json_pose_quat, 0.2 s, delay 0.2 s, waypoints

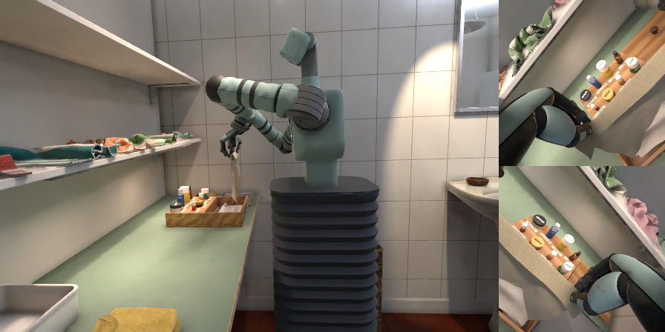R 343 -347 305, -11 0 -99, 99 1 -11, 0, tips 13 37 102, 16 48 105, 4 47 104. L 341 -158 306, -11 1 -99, -99 0 11, 0, tips 13 -39 102, 17 -47 105, 3 -45 104. Base. Camera 118 1165 438, 11 -99 -14, -99 -10 -4
{"right": {"position": [0.343, -0.347, 0.305], "rotation": [0.039, -0.704, -0.708, 0.036], "gripper": 0.000, "thumb": [0.013, 0.037, 0.102], "index": [0.016, 0.048, 0.105], "middle": [0.004, 0.047, 0.104]}, "left": {"position": [0.341, -0.158, 0.306], "rotation": [0.036, 0.706, -0.706, -0.041], "gripper": 0.000, "thumb": [0.013, -0.039, 0.102], "index": [0.017, -0.047, 0.105], "middle": [0.003, -0.045, 0.104]}, "base": [0.000, 0.000, 0.000]}

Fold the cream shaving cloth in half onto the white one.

{"right": {"position": [0.343, -0.342, 0.307], "rotation": [0.040, -0.705, -0.707, 0.039], "thumb": [0.017, 0.062, 0.087], "index": [0.017, 0.028, 0.095], "middle": [0.004, 0.040, 0.101]}, "left": {"position": [0.341, -0.152, 0.307], "rotation": [0.037, 0.706, -0.706, -0.040], "thumb": [0.017, -0.063, 0.088], "index": [0.016, -0.029, 0.095], "middle": [0.004, -0.037, 0.100]}, "base": [0.000, -0.007, 0.000]}
